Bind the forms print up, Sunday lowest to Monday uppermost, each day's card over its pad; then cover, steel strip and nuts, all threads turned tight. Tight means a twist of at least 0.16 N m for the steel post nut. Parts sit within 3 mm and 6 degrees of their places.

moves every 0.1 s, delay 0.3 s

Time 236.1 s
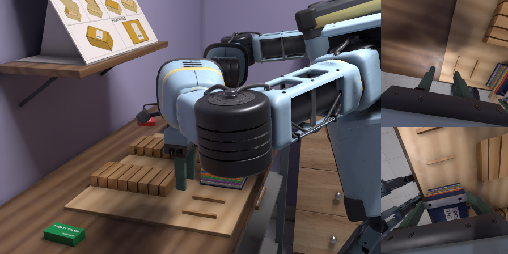C518 R518608512500600500405500532100e535550587 L495598461500600500532500595045e512545386

hold
R500500500
hold
hold
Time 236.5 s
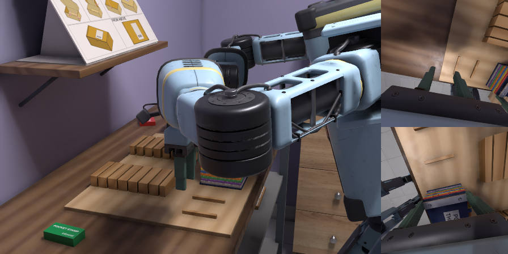C518 R518610512500600500405500532100e535551587 L495598461500600500532500595045e512545386

hold
R500501500
R500502500500500500511
hold
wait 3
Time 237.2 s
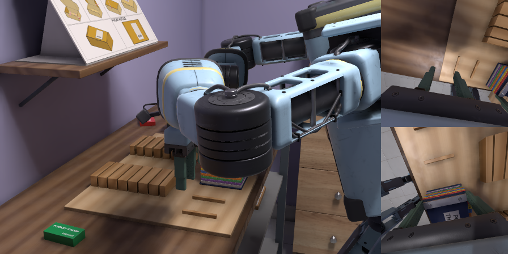C518 R518610512500600500405500532110e535551587 L495598461500600500532500595045e512545386

hold
R500499500
R501492501
R504486505500500500460e500489505
R512486516500500500460
R520490528500500500460
